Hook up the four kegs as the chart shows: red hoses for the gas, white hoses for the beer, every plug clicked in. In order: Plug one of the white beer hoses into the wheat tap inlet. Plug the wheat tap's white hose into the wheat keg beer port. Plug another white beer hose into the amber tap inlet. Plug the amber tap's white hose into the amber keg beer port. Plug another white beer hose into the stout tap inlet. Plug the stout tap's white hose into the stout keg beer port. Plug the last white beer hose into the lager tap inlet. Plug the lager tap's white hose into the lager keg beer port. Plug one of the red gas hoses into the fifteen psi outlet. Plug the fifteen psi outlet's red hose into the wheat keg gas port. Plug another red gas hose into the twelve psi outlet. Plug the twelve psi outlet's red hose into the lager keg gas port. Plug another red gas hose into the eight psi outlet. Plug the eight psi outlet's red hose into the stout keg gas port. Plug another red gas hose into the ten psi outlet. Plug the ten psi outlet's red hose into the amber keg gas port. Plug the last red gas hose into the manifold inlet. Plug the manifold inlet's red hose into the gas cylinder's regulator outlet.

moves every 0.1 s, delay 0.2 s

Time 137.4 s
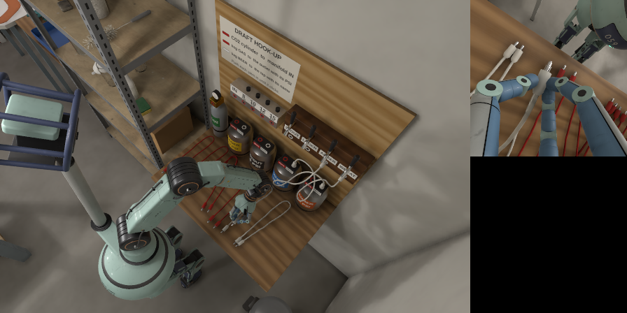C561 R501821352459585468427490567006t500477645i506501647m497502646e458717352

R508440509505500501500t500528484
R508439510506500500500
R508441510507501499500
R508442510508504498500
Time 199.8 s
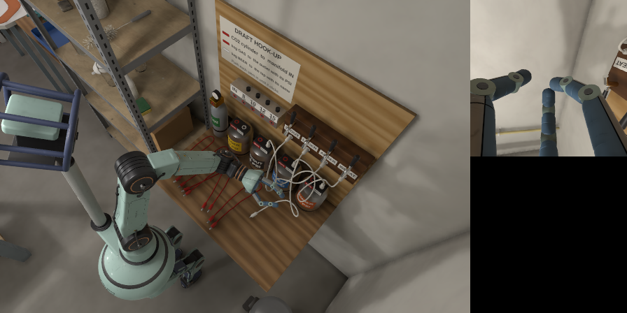C561 R540754347583510445555470578020t500466647i509505647m492505647e425699346

R483533484492509530500
R483537489495507531500
R483541493497506533500
R485541497499504532500
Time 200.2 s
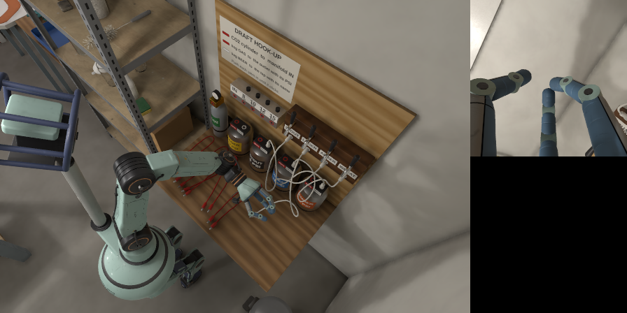C561 R532766337566531432569510572020t500466647i509505647m491505647e426699346

R487543500500502533500
R489543503502500533500
R491542505504498532500
R492542508507497531500
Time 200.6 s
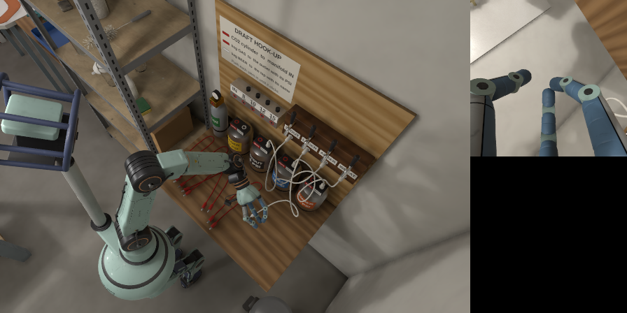C561 R524785335541555427560544567020t500466647i509505647m491505647e433702349

R494542510508496531500
R496541513510494530500
R498540515512493529500
R499538517514491528500
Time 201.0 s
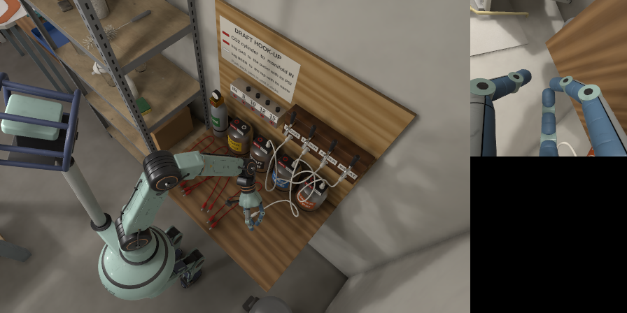C561 R520804339513574433532560573020t500466647i509505647m491505647e445709353

R502536520516490526500
R505534523519489524500
R507532525520488522500
R509529527522487519500
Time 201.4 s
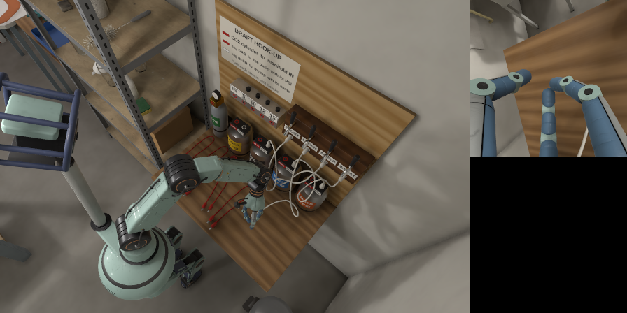C561 R518821347486585449497551586020t500466647i509505647m491505647e459719355

R511527529523486517500
R511526528523486514500
R510528524521488511500
R507528515513493506500
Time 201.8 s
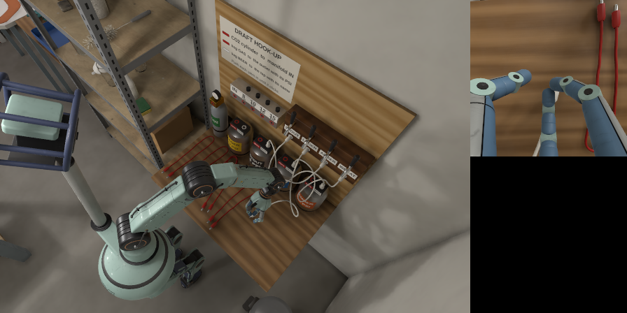C561 R521834360467590473470517594020t500466647i509505647m491505647e471732355

R503527506506497502500
R500516501
hold
hold
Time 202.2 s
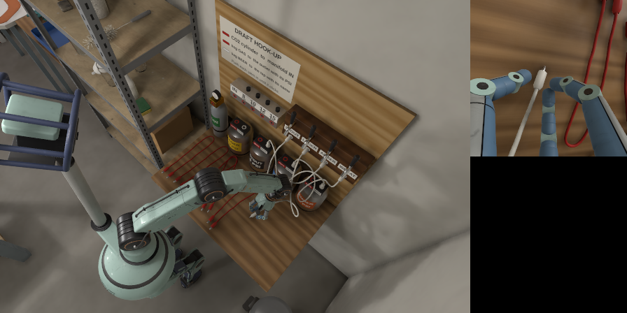C561 R524846367459590487458494591020t500466647i509505647m491505647e479743356

R500500500
hold
R499501500501500497500
R495505501507501484500
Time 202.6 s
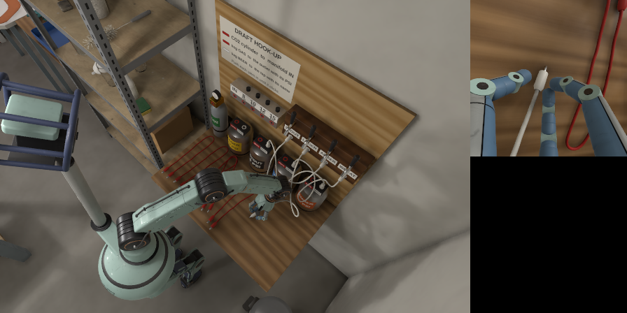C561 R524847367459590487458494591020t500466647i509505647m491505647e479744356

R490509503514501470500
R490508502513501470500
R496506500506501484500
R502506501502500495500
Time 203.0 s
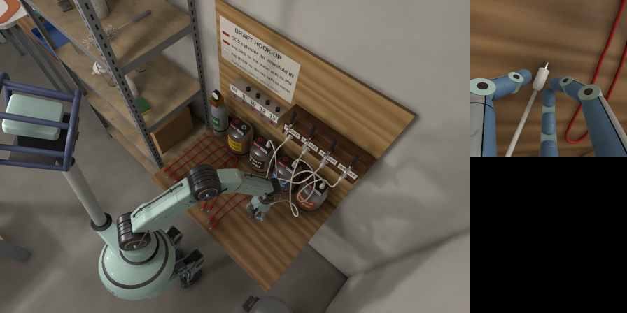C561 R523850368480598498457494590020t500466647i509505647m491505647e471731354

R504506502
R502504501500500500500
hold
hold
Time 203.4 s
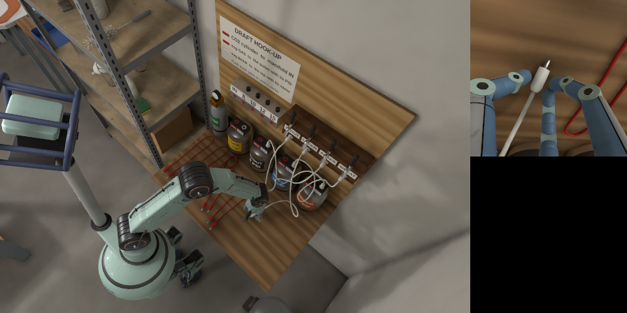C561 R523853369495600503457495590020t500466647i509505647m491505647e468727353

R501500500
hold
Rt500505500i495497500m505497500
hold
Rt500505500
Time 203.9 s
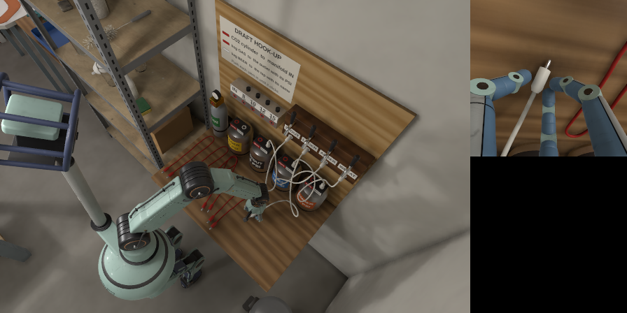C561 R523853369495600503457495590020t500466647i509505647m492505647e468727353

Rt500505500
Rt500505500
Rt500501500
Rt500508497i486493492m513493492
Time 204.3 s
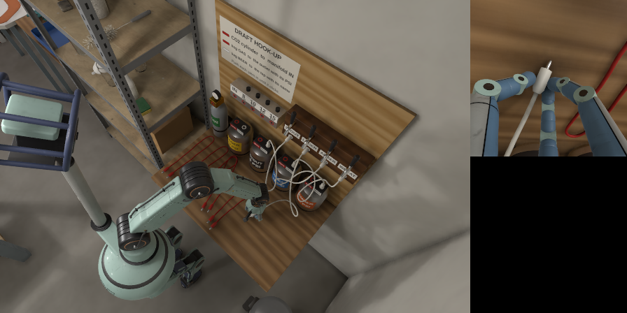C561 R523853369495600503457495590012t500473647i507503648m493503648e468727353

Rt500517492i476487482m524487482
Rt500524488i469483473m531483473
Rt500522489m530484474
Rt500522489
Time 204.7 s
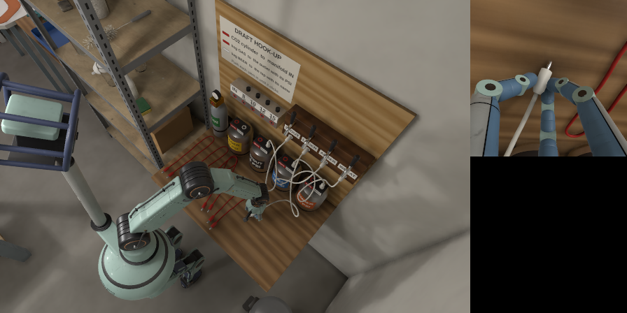C561 R523853369495600503457495590008t500475646i505501647m495502647e468727353

hold
hold
hold
hold
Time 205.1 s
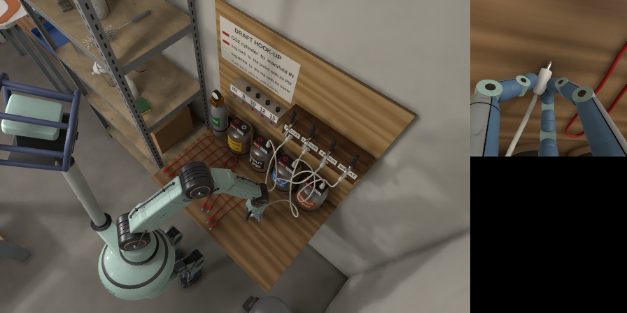C561 R523853369495600503457495590007t500476646i505501647m495501647e468727353

R497488499t500525487i467482469m534482469
R492475498t500529484i463480463m537480463
R481469502497502502500t500530483i463480461m537480461
R470473507493505504500
R461484515489507506500
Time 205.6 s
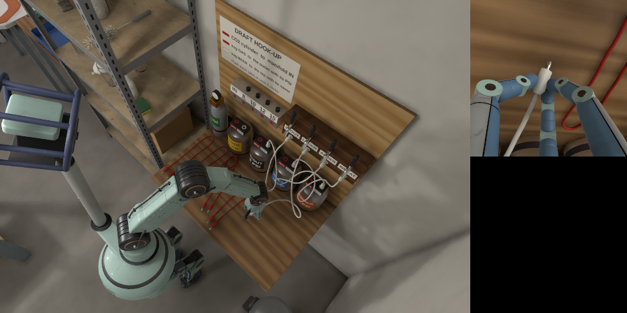C561 R520847368494600503457495590007t500476645i505501647m495501647e465724352

R455495522487508506500
R453501527487508504500
R455501530488507502500
R459498534491507499500
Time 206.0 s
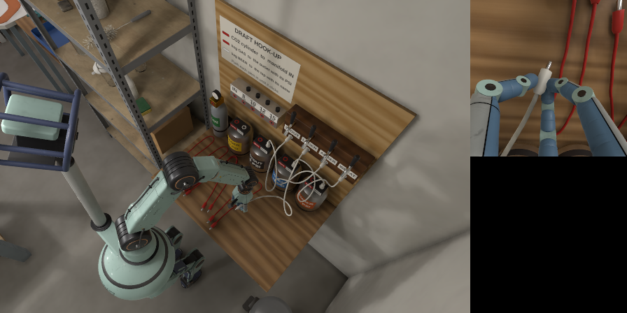C561 R503841375487598488467507594007t500476645i505501647m495501647e456717357

R463495537494508495500
R469489539497509490500
R475483541500508487500
R484477544504506484500
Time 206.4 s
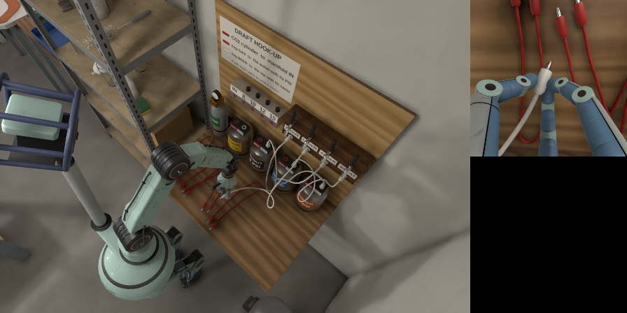C561 R486839390491597477479521595007t500476645i505501647m495501647e447715365

R492474545507504482500
R498471545508501482500
R502468547509498481500i463480461
R506467547509496480500
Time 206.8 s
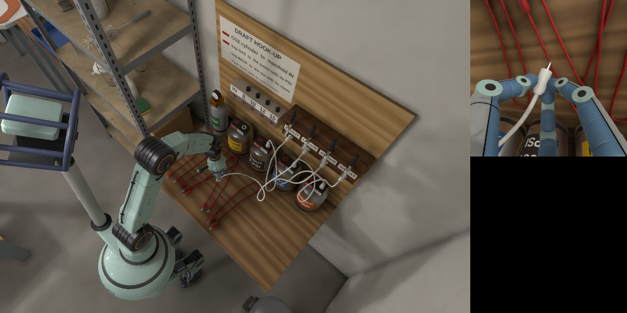C561 R481829409514598483491518598007t500476645i505501647m495501647e435710367

R508467545509494480500
R509465545509493480500
R509464544509492481500
R509464544509492481500
